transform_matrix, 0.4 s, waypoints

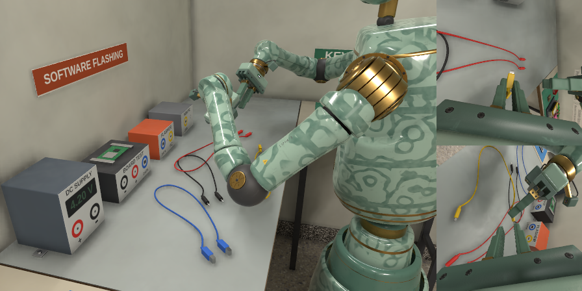R 488 -49 162, 14 72 -68, 35 61 71, 20. L 496 26 115, 16 -69 -71, -31 -71 63, 12. Base. Camera 45 963 511, 42 -81 -42, -89 -46 0
right matrix: -0.926 0.352 0.138 0.488 0.338 0.605 0.721 -0.049 0.170 0.714 -0.679 0.162; gripper: 0.020
left matrix: 0.936 -0.314 0.161 0.496 -0.121 -0.714 -0.690 0.026 0.331 0.626 -0.706 0.115; gripper: 0.012
base: 0.000 0.000 0.000

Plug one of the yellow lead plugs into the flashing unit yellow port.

right matrix: -0.926 0.353 0.134 0.486 0.336 0.606 0.721 -0.058 0.173 0.713 -0.680 0.170
left matrix: 0.931 -0.062 0.359 0.572 0.051 -0.954 -0.296 0.039 0.361 0.294 -0.885 0.085; gripper: 0.000
